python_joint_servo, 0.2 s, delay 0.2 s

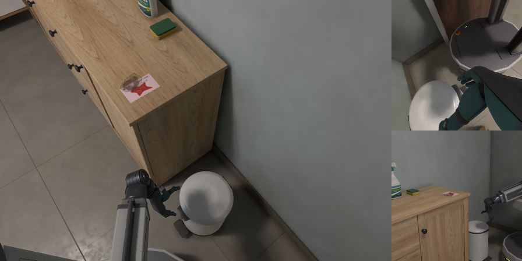R joints -77 73 8 154 89 41, 273 387 553, 76 12 -64, -38 -73 -57, 93, tips 15 -10 122, 21 103 119, 4 105 123, -13 105 119, -28 102 98. Torso joints 383. Camera 242 78 1726, 16 46 -87, 96 -29 2
arm.servo_j([-1.340, 1.272, 0.008, 2.681, 1.554, 0.724])
arm.gripper.move(0.093)
arm.move_thumb(0.015, -0.010, 0.122)
arm.move_index(0.021, 0.103, 0.119)
arm.move_middle(0.004, 0.105, 0.123)
arm.move_ring(-0.013, 0.105, 0.119)
arm.move_little(-0.028, 0.102, 0.098)
torso.move(0.383)

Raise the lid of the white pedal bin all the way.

arm.servo_j([-1.341, 1.285, 0.006, 2.681, 1.567, 0.718])
arm.move_little(-0.028, 0.101, 0.098)
torso.move(0.340)
